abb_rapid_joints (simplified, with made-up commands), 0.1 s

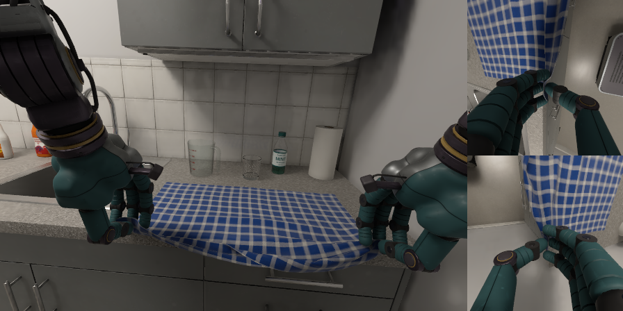R joints 52 31 5 108 18 11 -70, 580 -652 978, 40 1 -91, 91 0 40, 0, tips 0 -8 228, 37 6 231, 0 19 236, -37 6 231. L joints -40 53 -13 125 -116 20 144, 593 -74 968, 41 -1 -91, -91 0 -41, 0, tips 0 14 230, 37 -1 231, 0 -13 236, -37 -3 231. Torso joints 237. Camera 183 -341 1271, 95 6 -29, 7 -100 4
T_ROB_R: MoveAbsJ [51.8,31.5,4.6,107.6,17.8,11.3,-69.6], v10, fine, tool0;
T_ROB_R: g_MoveTo 0.0;
T_ROB_R: Set_thumb [0.0,-8.3,228.4];
T_ROB_R: Set_index [36.8,6.1,231.2];
T_ROB_R: Set_middle [0.0,19.3,235.9];
T_ROB_R: Set_ring [-36.8,6.0,231.0];
T_ROB_L: MoveAbsJ [-39.7,53.0,-13.3,125.0,-115.6,19.9,143.6], v10, fine, tool0;
T_ROB_L: g_MoveTo 0.0;
T_ROB_L: Set_thumb [0.0,14.4,229.7];
T_ROB_L: Set_index [36.8,-0.9,231.4];
T_ROB_L: Set_middle [0.0,-13.4,236.1];
T_ROB_L: Set_ring [-36.8,-3.5,231.3];
Set_torso [237.5];

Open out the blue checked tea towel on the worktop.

T_ROB_R: MoveAbsJ [52.1,31.6,4.8,107.7,17.8,11.0,-69.7], v20, fine, tool0;
T_ROB_R: g_MoveTo 53.4;
T_ROB_R: Set_thumb [0.0,-46.3,232.4];
T_ROB_R: Set_index [36.9,49.1,235.2];
T_ROB_R: Set_middle [0.0,44.3,234.9];
T_ROB_R: Set_ring [-36.9,49.0,235.0];
T_ROB_L: MoveAbsJ [-39.2,53.2,-12.8,125.1,-116.3,20.5,144.2], v20, fine, tool0;
T_ROB_L: g_MoveTo 58.4;
T_ROB_L: Set_thumb [0.0,44.3,231.4];
T_ROB_L: Set_index [36.9,-39.9,234.4];
T_ROB_L: Set_middle [0.0,-47.4,235.1];
T_ROB_L: Set_ring [-36.9,-39.5,234.3];
